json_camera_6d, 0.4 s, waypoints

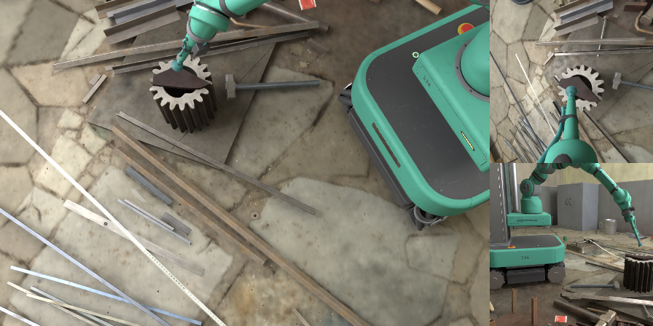R -184 -264 1337, -38 21 90, 85 -30 43, 40. Camera 1481, -4 -30 -95
{"arm": {"position": [-0.184, -0.264, 1.337], "rotation": [-0.362, -0.930, 0.069, 0.853, -0.300, 0.426], "gripper": 0.040}}

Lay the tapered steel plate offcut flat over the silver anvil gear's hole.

{"arm": {"position": [-0.170, -0.272, 1.306], "rotation": [-0.287, -0.956, -0.052, 0.738, -0.256, 0.624], "gripper": 0.040}}
